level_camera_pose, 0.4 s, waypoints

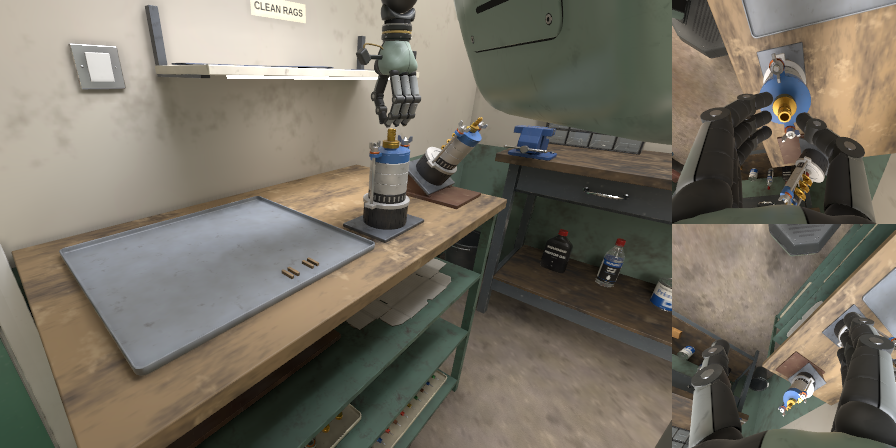R 394 -18 608, 0 100 0, -100 0 -1, 126, tips 0 -75 145, 23 74 147, 0 74 147, -23 74 147. L 120 80 766, 0 100 0, -52 0 86, 28, tips 0 23 145, 23 -21 147, 0 -22 146, -23 -21 147. Base. Camera 343, 1 40 92, 100 -2 0
R599495402500600500400500499126t500500500i500500500m500500500r500500500 L530520442500600500448500586028t500500500i500500500m500500500r500500500 B500500500

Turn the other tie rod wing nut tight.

L538521450500600500402500519028t500501500r500501500
